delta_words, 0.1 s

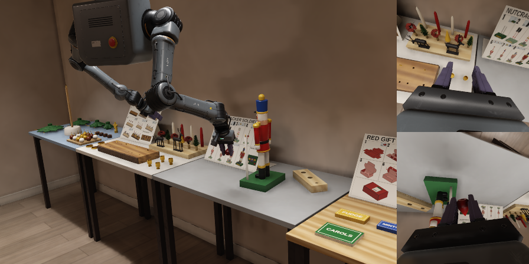R 101 544 1801, 16 90 40, -93 0 37, 27. L -282 453 2323, 52 68 52, 70 0 -71, 47. Base. Camera 1532, -2 23 97, 100 7 0

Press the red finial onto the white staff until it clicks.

R right 12 up 21 near 1 tipaway 9 cw 1 tipright 4 close 27 L right 0 B500500500
